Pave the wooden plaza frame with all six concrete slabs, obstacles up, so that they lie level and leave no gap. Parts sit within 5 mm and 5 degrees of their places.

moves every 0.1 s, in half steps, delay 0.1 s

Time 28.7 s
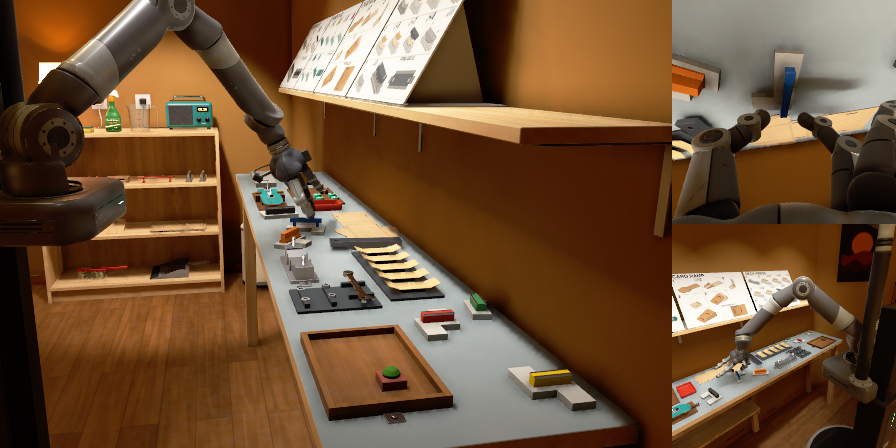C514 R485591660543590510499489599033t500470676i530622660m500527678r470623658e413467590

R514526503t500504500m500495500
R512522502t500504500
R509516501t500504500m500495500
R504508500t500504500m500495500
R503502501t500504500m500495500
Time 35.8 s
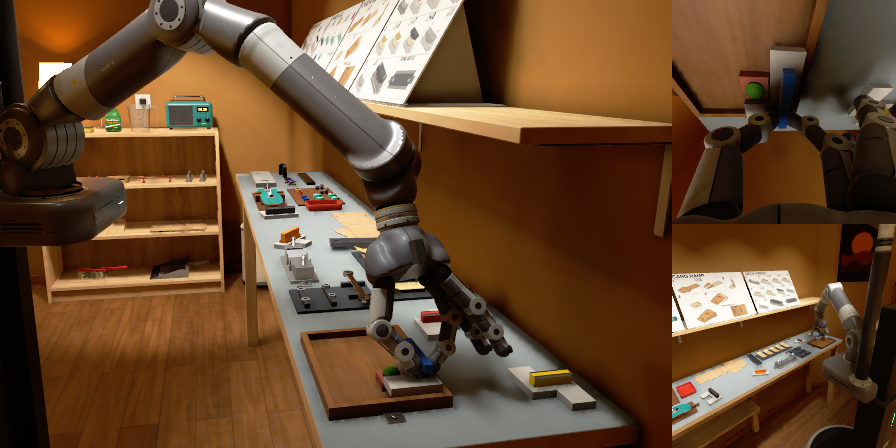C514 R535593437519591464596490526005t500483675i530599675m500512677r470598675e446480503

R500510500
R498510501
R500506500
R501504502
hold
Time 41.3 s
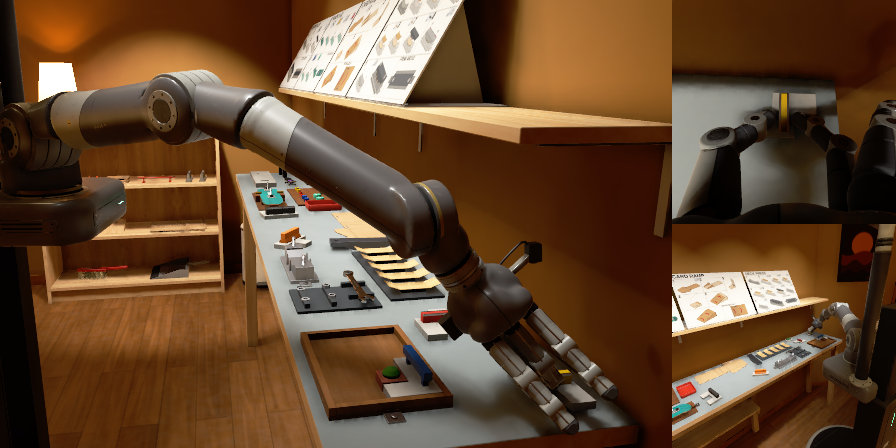C514 R574598440564577509518496402017t500478676i530621660m500518678r470625657e449514480

Rt500505500m500495500
Rt500505500m500500499
Rt500504498i500503497m500493497r500499501
Rt500512495i500500499m500480491r500494505
Rt500519490i500497503m500467483r500493506
Rt500519491i500494505r500492506
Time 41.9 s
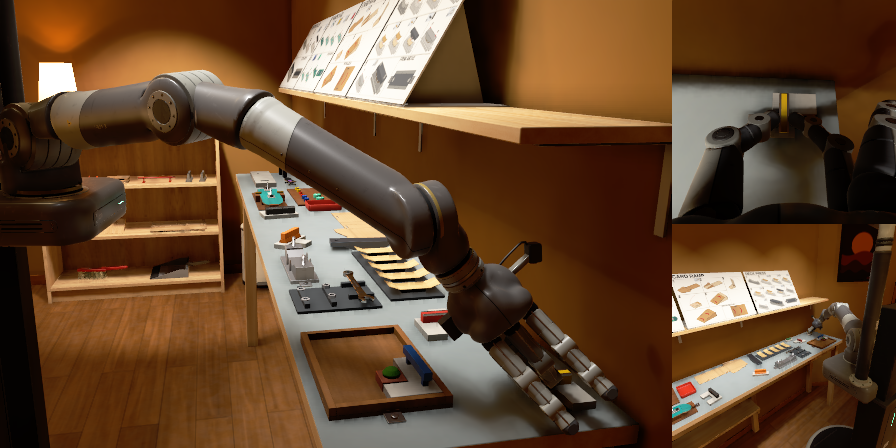C514 R574598439564577509518496402009t500483675i530618662m500515678r470622660e449514480

Rt500514494i500493505m500477489r500492506
Rt500508497i500492506m500485494r500492506
R500498500i500494504r500492505
R500494500i500495503r500492505
R500486500i500498501r500492505
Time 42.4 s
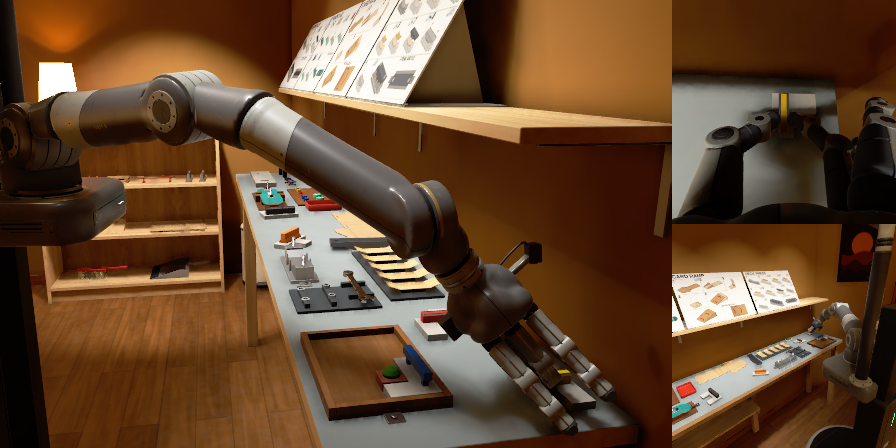C514 R574598439564577509518496402009t500483675i530609670m500514678r470609669e449513480

R498470501i500496502r500492505
R496458501500502500500t500510496i500495503m500483493r500492505
R484458502500508500500i500495503r500493503
R468468506500516500500t500513495i500496502m500479491
R454474508500524500500t500515493m500476488r500497501
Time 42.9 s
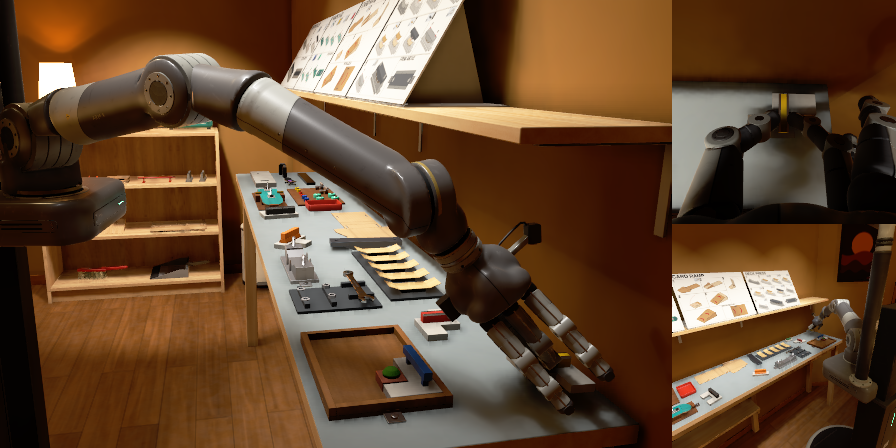C514 R573591440564577507515496401009t500483675i530603673m500514678r470599675e447505481

R444478510500532500500t500517492i500498501m500473486r500498501
R440482511499538503500t500519491i500497501m500470484
R440482511499544503500t500521490m500467482
R442484512501548502500
R442488512501548502500i500497501
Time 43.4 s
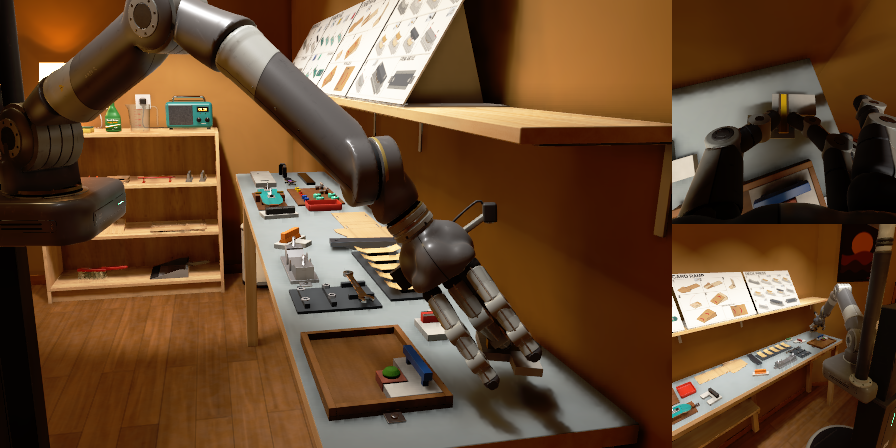C514 R556584442562577483478496402007t500483675i530598675m500514677r470595676e441476496

R448492510498548501500
R455492507498544501500e524486613
R460492507499542503500e527502614
R457496506499542503500e530518622
R459498510498544501500e528532624
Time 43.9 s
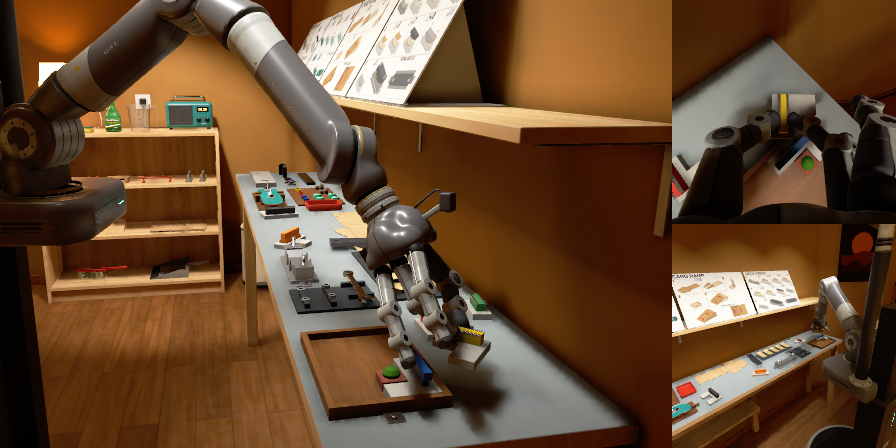C514 R542583444549577460440497420007t500483675i530595676m500514677r470595676e446472525

R455498512496546501500e528546624
R450500509497548503500
R448500510497550503500
R446502511496550501500
R444506512498546501500
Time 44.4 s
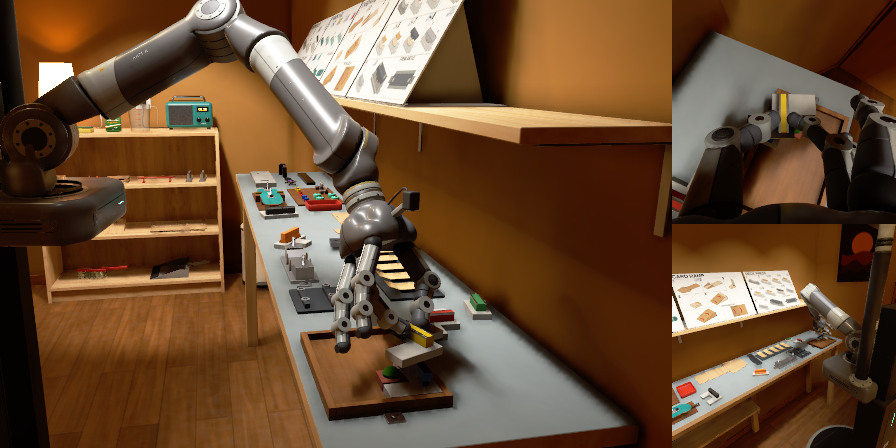C514 R527583446526577442411496455007t500483675i530595676m500514677r470595676e451486555

R442510510498540501500
R453516506496528501500
R470520506497518503500
R484526504
R494528502
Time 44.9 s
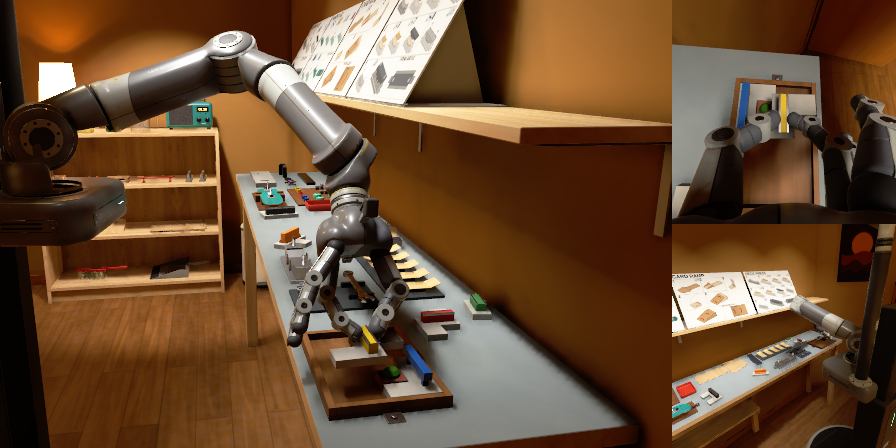C514 R514586448509576436402496481007t500483675i530595676m500514677r470595676e453496565

R498522501500500500500
R500512500
R500504500
hold
hold
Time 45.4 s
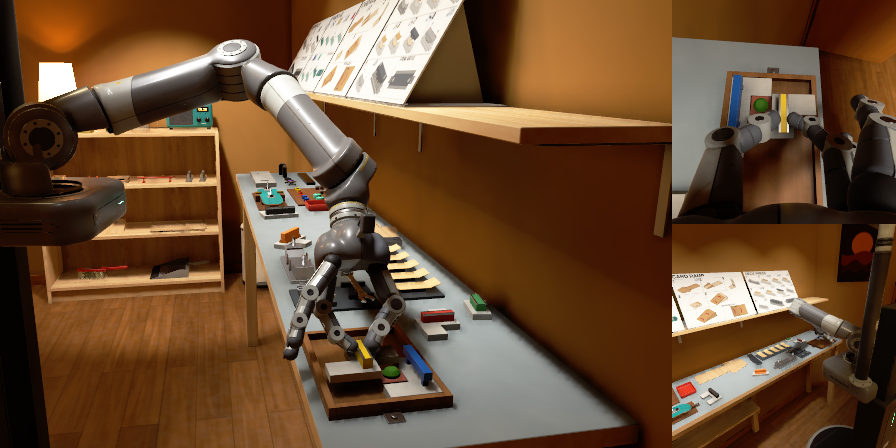C514 R513591448508576436402495482007t500483675i530595676m500514677r470595676e454499565

R500500500
R500502500497502499500
R500506500496504500500
R503506501496502500500
R501506502
R501508502
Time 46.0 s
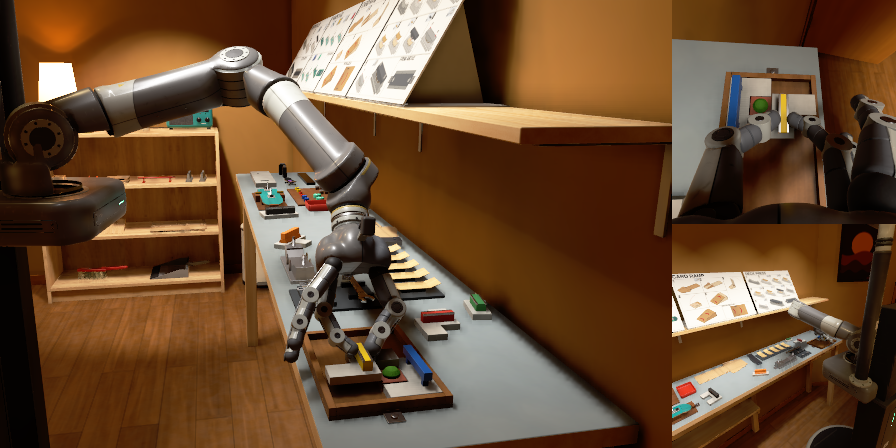C514 R514593448508575434402495483007t500483675i530595676m500514677r470595676e454503567

R500510500
R500510500
R500510500
R500510500
R500508500
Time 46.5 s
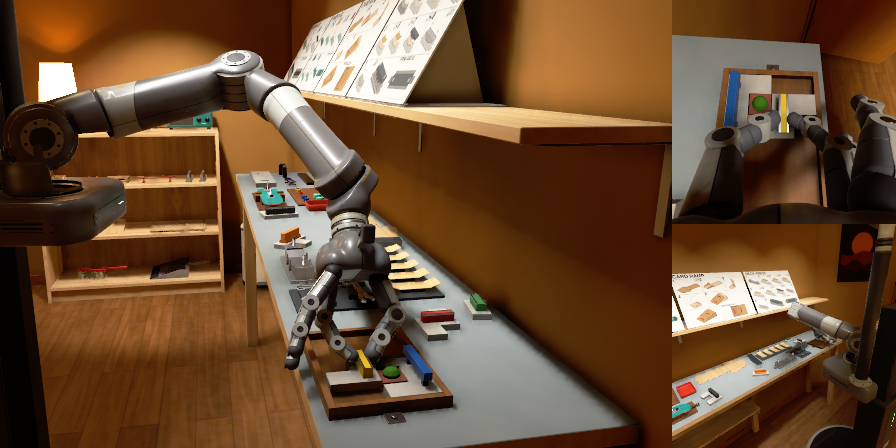C514 R514596448508575434402495483007t500483675i530595676m500514677r470595676e455505567

R500504500
hold
hold
Rt500512495m500481492
R498498501t500501500m500498500
Rt500499500m500501500
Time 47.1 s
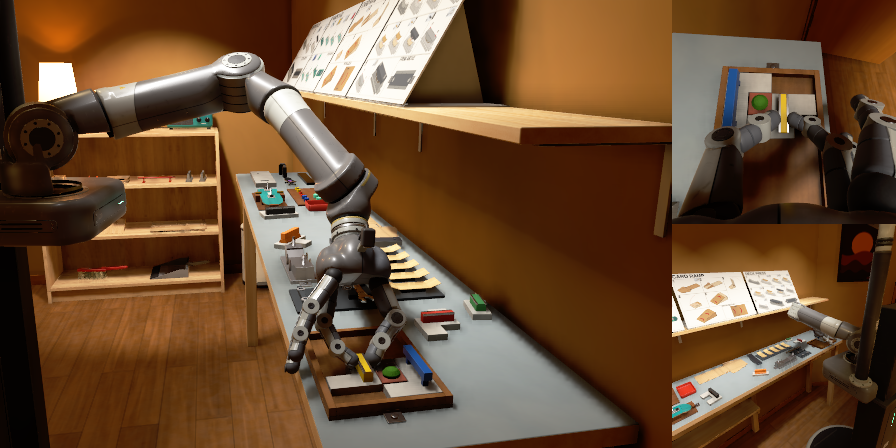C514 R514596448508575434402495483009t500483675i530595676m500515678r470595676e455505567

Rt500498500m500502500
Rt500497499m500503499
Rt500497499m500503499
Rt500497500
Ri500513493m500503500r500514493
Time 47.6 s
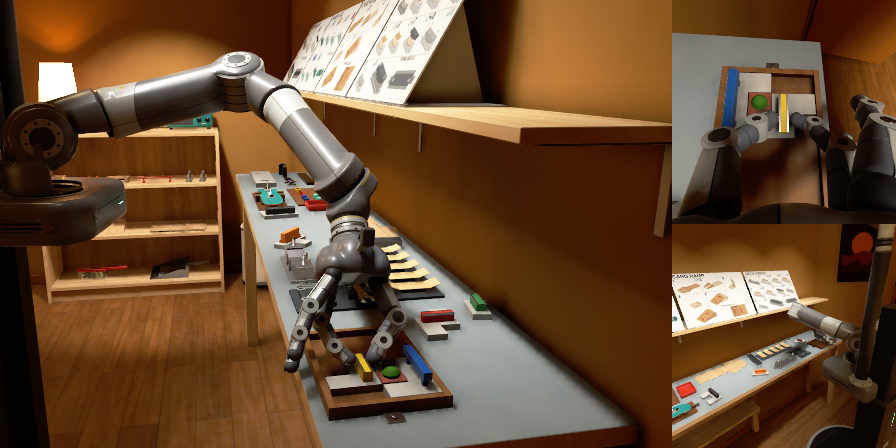C514 R513596448508575434402495483017t500479675i530595676m500519677r470595676e455505567

Rt500498501i500520489m500502501r500520489
Ri500520488m500502501r500519489
Rt500494501i500515489m500505501r500514490
R500494500t500486500i500510492m500513500r500510492
R500488500t500478500i500507494m500521500r500505496
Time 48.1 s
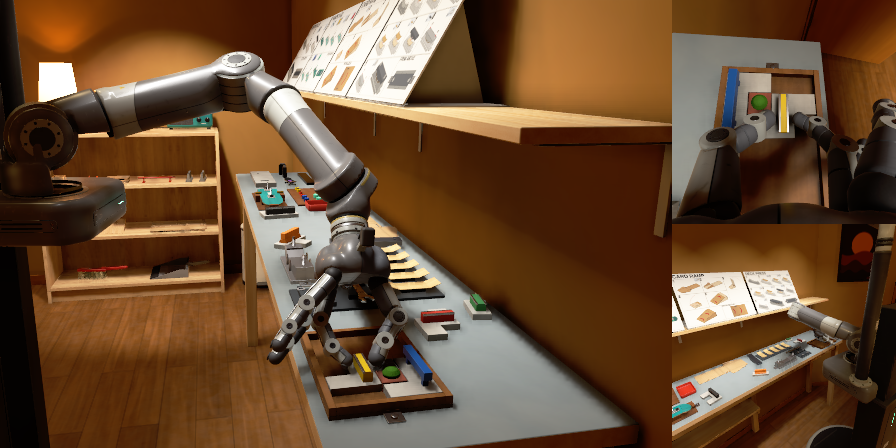C514 R514596448508575434402495483030t500473676i530620661m500525678r470618663e455505567

R500476500t500477500i500505496m500522500r500505496
R503468503r500505496
R510468515503494501500t500491500
R520474529506488504500
R531476546509480505500
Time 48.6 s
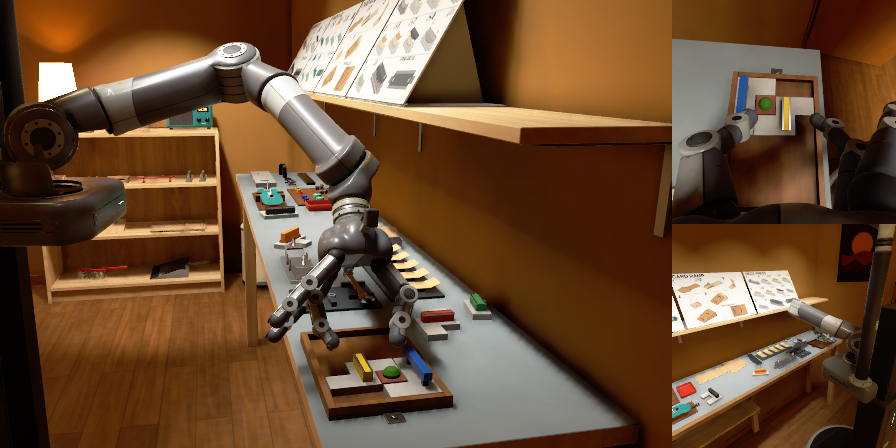C514 R516589451510576436402495479073t500451676i530625657m500547678r470624658e452499567

R542476561511470506500
R545476564514462507500
R542480563516458507500
R541486559515456505500
R541488559512454504500
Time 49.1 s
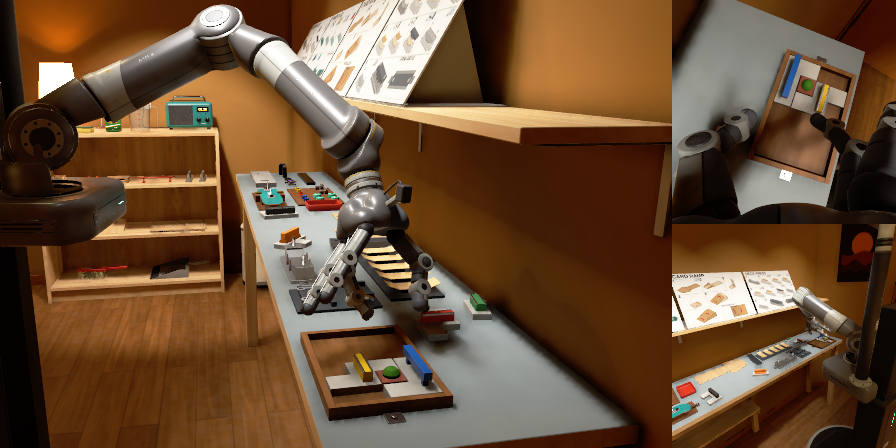C514 R527583467523583450415493448073t500450676i530625657m500547678r470624657e447484564

R540492557512454502500
R538494556510452498500
R537498554509452494500
R537500554506452493500
R538504556503452492500
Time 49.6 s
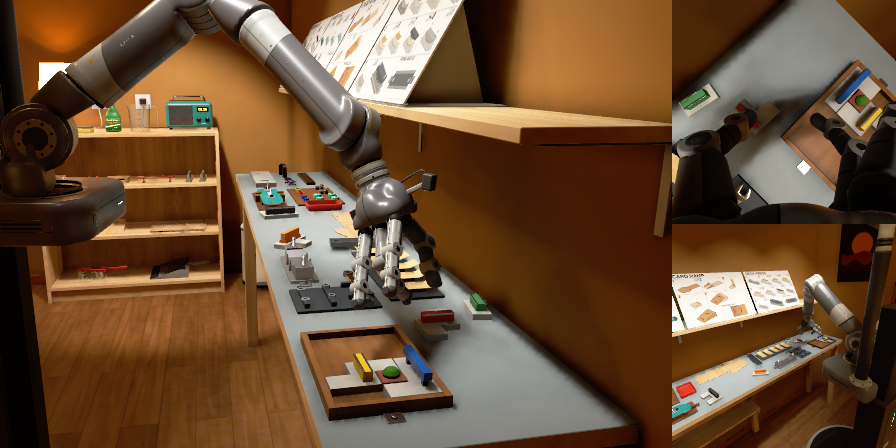C514 R538582483542586472446498416074t500450676i530625657m500547678r470624657e441467548

R540508557503454490500
R542512561502454488500
R544514562501456487500
R545518564500460485500
R542522563498466486500
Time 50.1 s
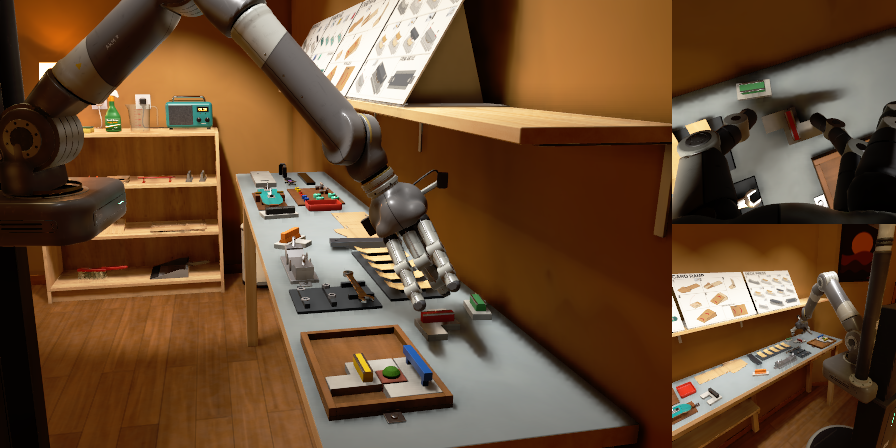C514 R551585501558581493487501401074t500450676i530625657m500547678r470624657e438463526

R537520550499476487500
R528520536501486493500
R520518518503494497500
R514518507501498497500
R509514501
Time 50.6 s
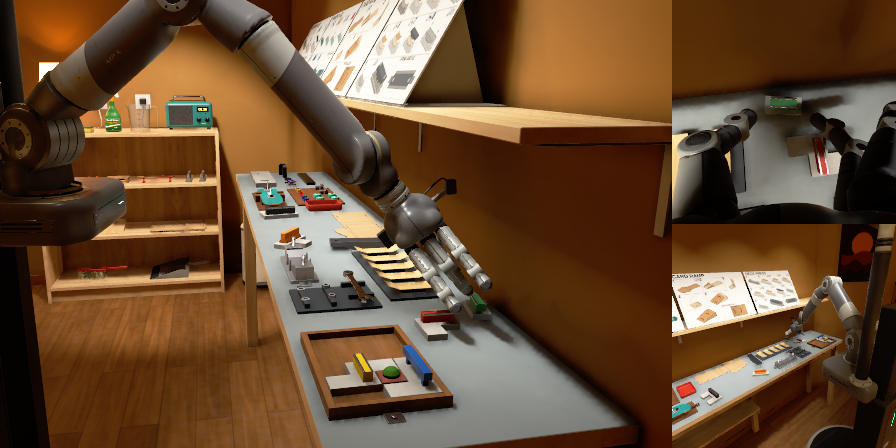C514 R559589511564577502504500400074t500450676i530625657m500547678r470624657e442469513

R504508500
hold
R500502500
hold
hold
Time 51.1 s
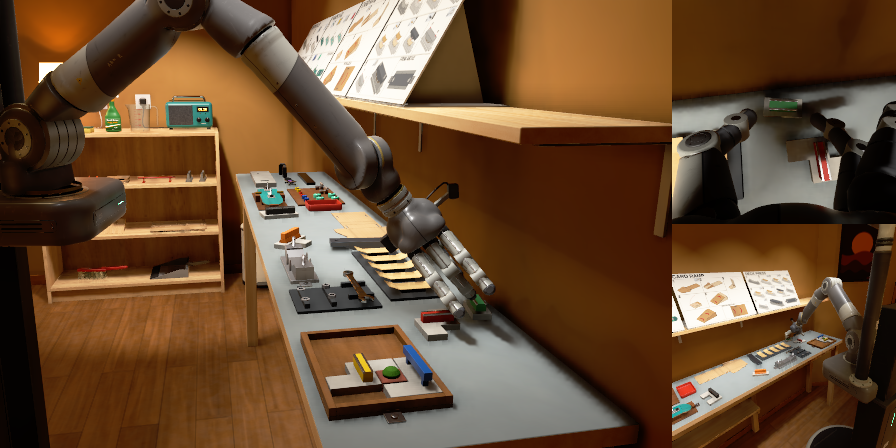C514 R560591511564576502504500400074t500450676i530625657m500547678r470624657e443471512

R506508500t500504500m500496500
R515518500501500502500t500512500m500488500
R527528502t500512500m500488500
R529530503t500512500m500488500
R523526499t500512500m500487500
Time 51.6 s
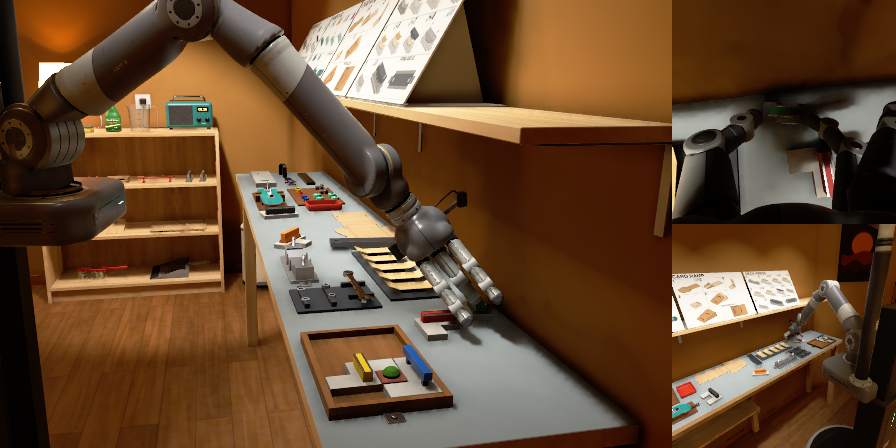C514 R565596511564577503504500400051t500461676i530625657m500535678r470624657e448477514

R518518501t500503499m500496499
R511508500t500510497i500497502m500485495r500497503
R504506500t500519494i500494505m500471489r500493506
Rt500525492i500493506m500464486r500493506
Rt500524492i500492506r500492506
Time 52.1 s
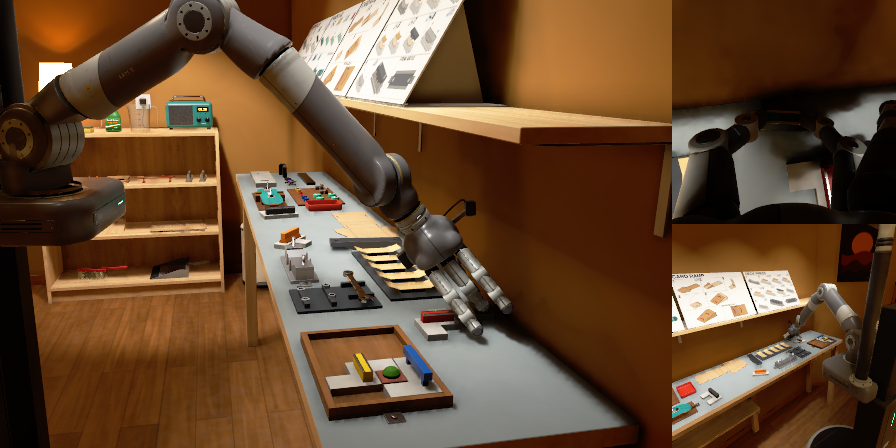C514 R568598511564577503504500400042t500466675i530621660m500531677r470620661e450480514

R500504500i500492506r500492506
Ri500492506r500492506
Ri500492505r500492505
Ri500492505r500492505
Ri500492505
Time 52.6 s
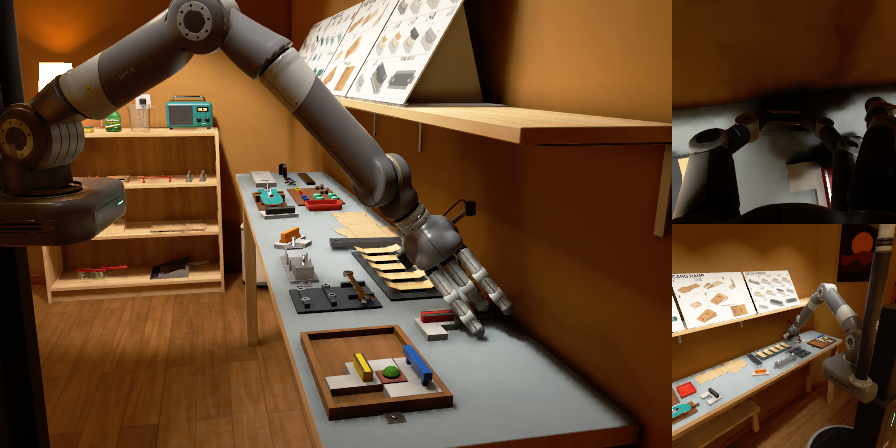C514 R568598512564577502504500400041t500466675i530607670m500531677r470607671e450480514

Ri500492505r500494504
hold
hold
R500500500500500500500i500498501r500499500
hold
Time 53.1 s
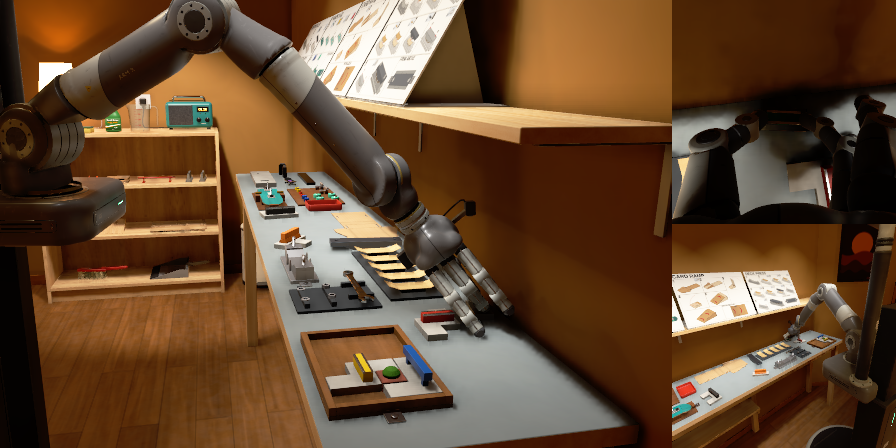C514 R568598511564577502504500400041t500466675i530599675m500531677r470603673e450480515

hold
Ri500499500m500464486r500497502
Rt500514496m500478493r500498501
Rt500502499i500501500m500496499r500499500
Rt500499500i500501500m500501500r500501500
Rt500498500m500502500r500501500
Rt500497500m500503500
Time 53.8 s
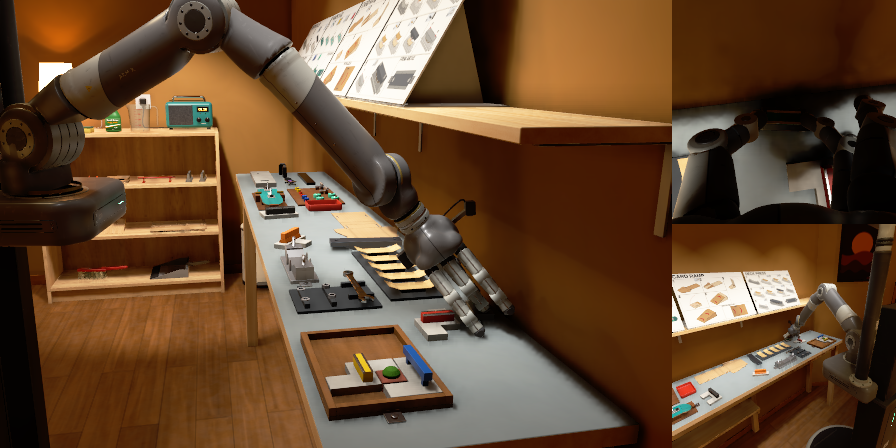C514 R568598512564577502504500400045t500465675i530599675m500533677r470604673e450480515

Rt500496500i500504497m500504500r500502499
Rt500495500i500513492m500505500r500512491
Rt500497501i500519487m500505501r500513490
Ri500516489r500510493
Ri500513490m500501500r500512491
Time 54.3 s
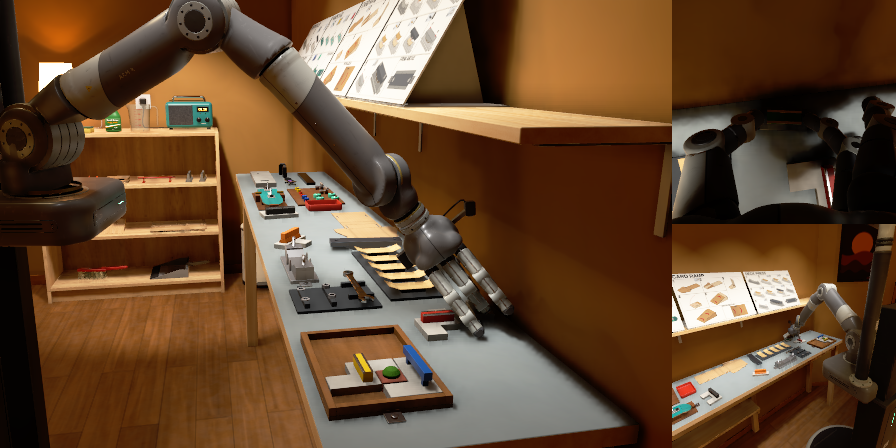C514 R568599512564577502504500400056t500460676i530613666m500539678r470614665e450480515

Rr500508493
Ri500505496r500505495
Rr500503497
hold
Ri500501499
hold
Rr500505496
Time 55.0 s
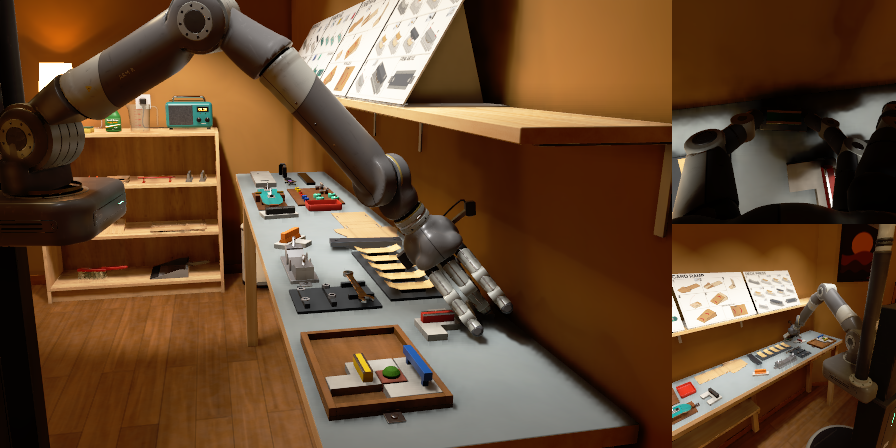C514 R568598512564577502504500400056t500459676i530625657m500539678r470621660e450480514

R500502500t500507500m500494501r500504497
R500504500t500513500m500489501
R500506500m500488500
Rt500503499i500499501m500493498
Rt500511496i500494505m500478493r500498502
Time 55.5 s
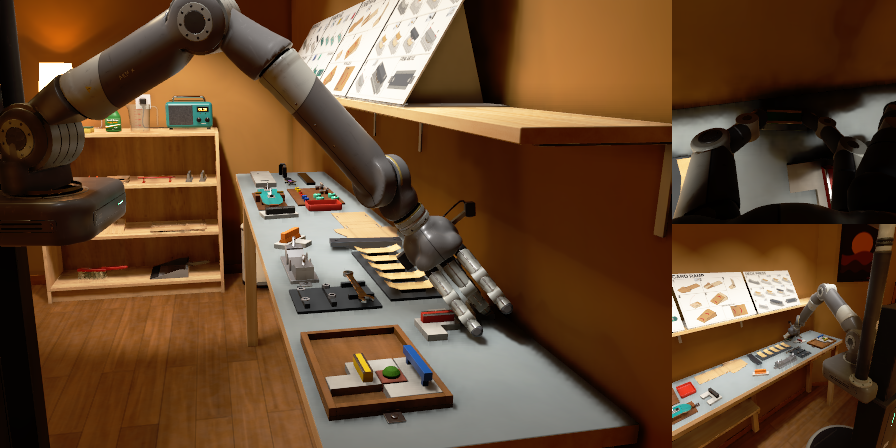C514 R568599512564577502504500400047t500466677i530625657m500536680r470623659e450480514

Rt500520492i500493506m500465486r500494505
Rt500523491i500493506m500463485r500491507
Rt500525491i500492506m500461484r500491507
Rt500524492i500492506m500460484r500494504
Rt500523493i500492506r500497502
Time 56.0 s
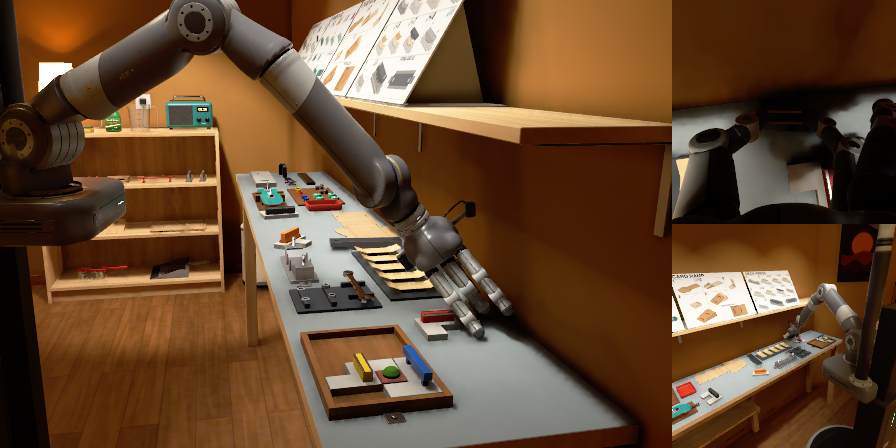C514 R568599512564577502504500400045t500467675i530615665m500536679r470610669e450480514

Ri500492505
Ri500492505
hold
R500500500i500494503r500501499
R500494500
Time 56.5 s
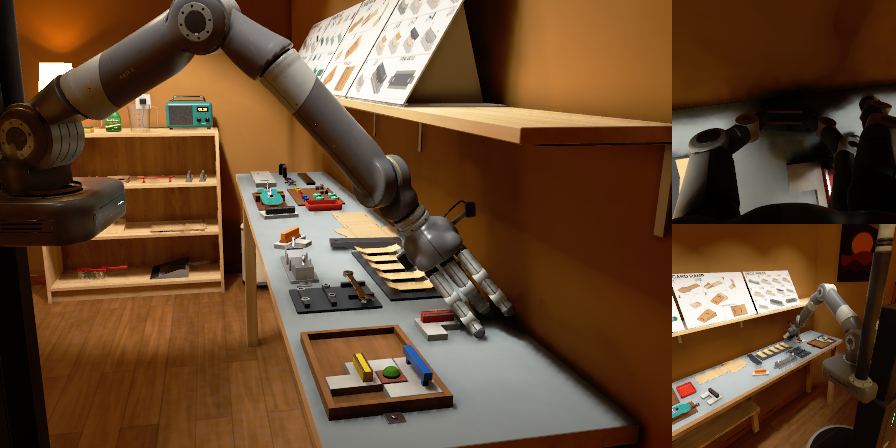C514 R568599511564577502504499400045t500467675i530603673m500536679r470607671e450480515

R499484496i500495502
R494468491503502501500i500495502
R487460477503508501500
R473466459501516504500i500496502
R456476440502524506500
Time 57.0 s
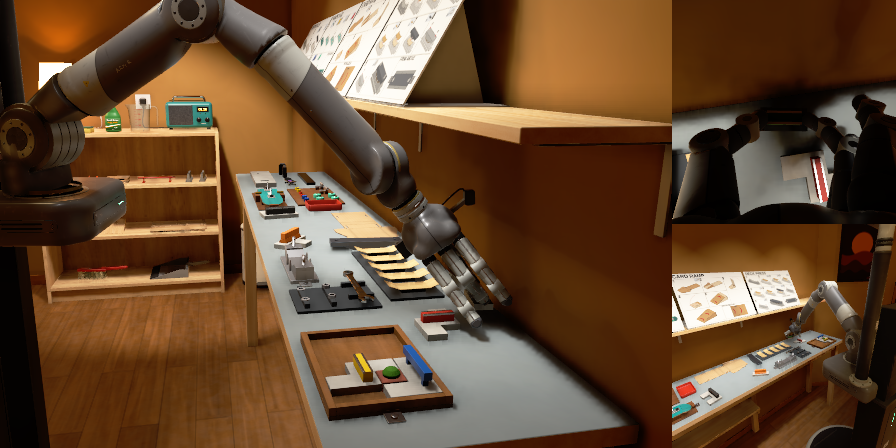C514 R566592508563577500499501400045t500467675i530597675m500536679r470603673e447476516

R446480425502532506500
R441484418503538507500
R441486418503544507500
R445488421500546506500
R445488423500546504500
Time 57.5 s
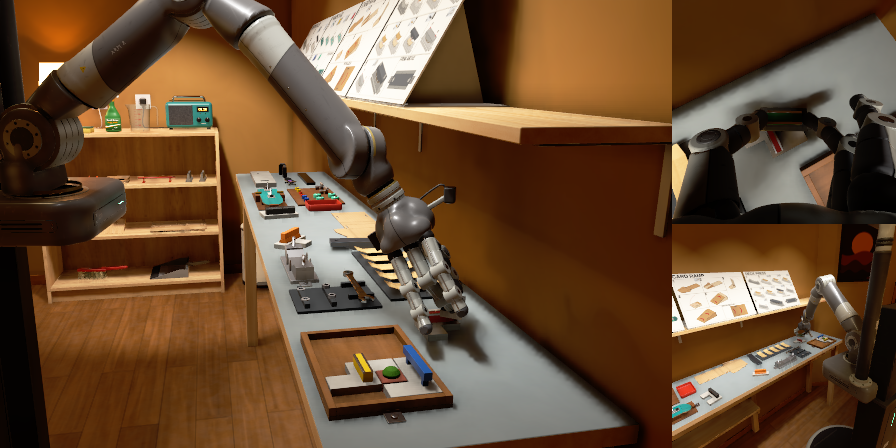C514 R550588486556581482465503406045t500467675i530594677m500536679r470603673e442468526

R445490423500546504500
R447492422498546505500
R448494424495548504500
R449494426494548502500
R448496424494548500500
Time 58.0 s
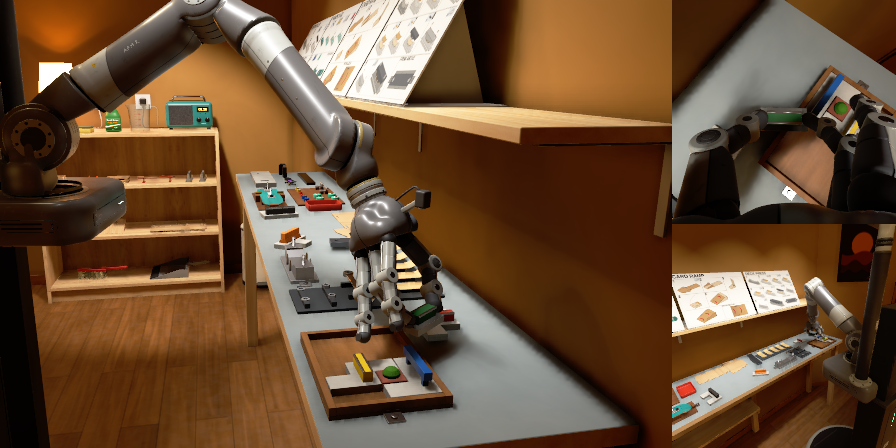C514 R533586463538583458425501434045t500467675i530594677m500536679r470603674e446475548

R447498422494546500500
R449502421494546500500
R448506419491544499500
R449510421491540499500
R455514430490532497500
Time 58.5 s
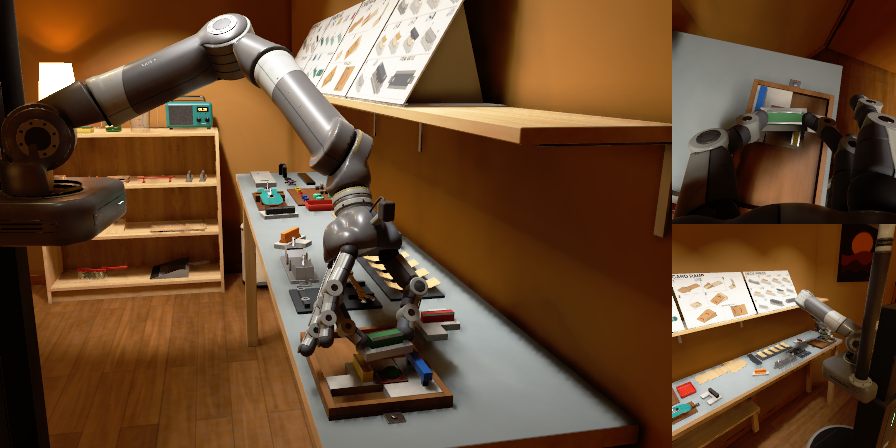C514 R518587440517580442405499470045t500467675i530594677m500536679r470603674e454492555

R464520443490522497500
R478524468496512500500
R490522485498504501500
R495516493
R497510499
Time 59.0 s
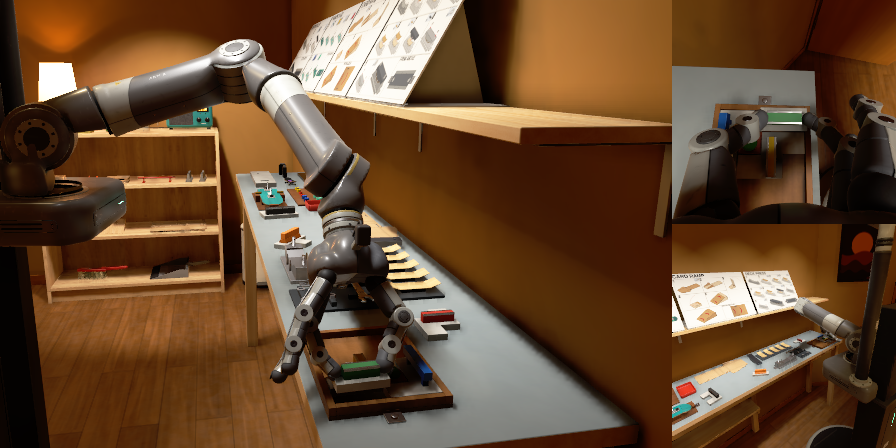C514 R512592431512577437402499481045t500467675i530594677m500536679r470603674e458500553

Rm500459483
hold
hold
hold
R501502502500502500500
R501504502
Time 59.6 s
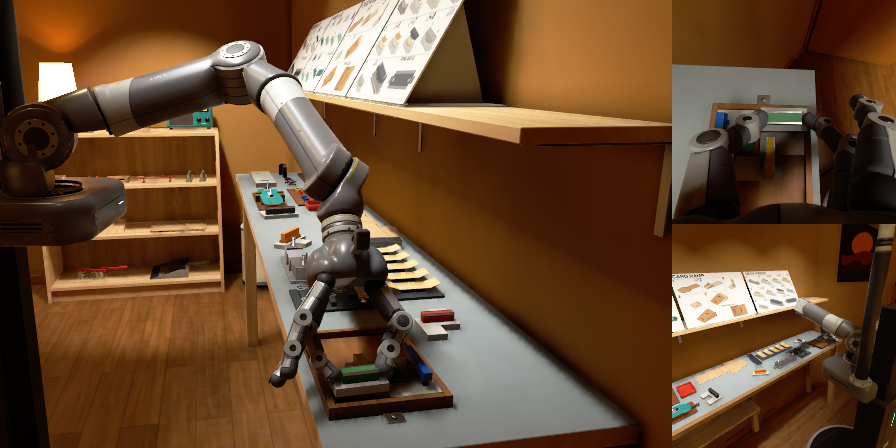C514 R512593432511577437402499481045t500467675i530594677m500536679r470603674e458501553

R501506502
R500506500
R500508500
R500510500
R500510500
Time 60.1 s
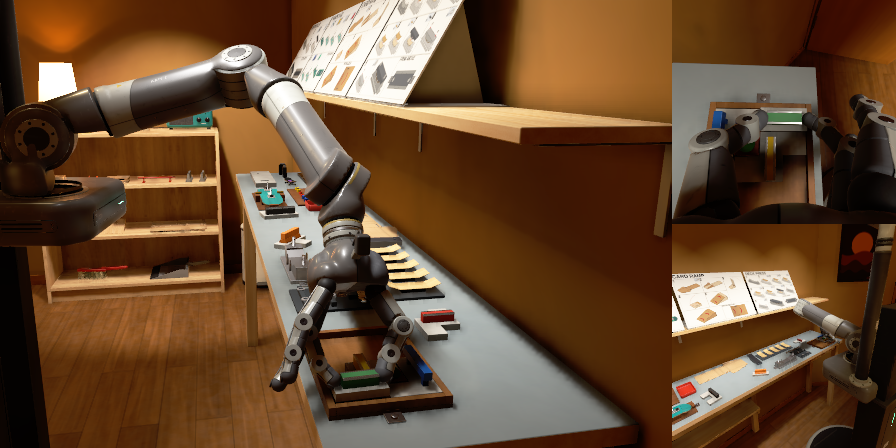C514 R512595432511577437402499482045t500467675i530594677m500536679r470603674e458502553

R500508500
R500506500
R500504500
R500504500
hold
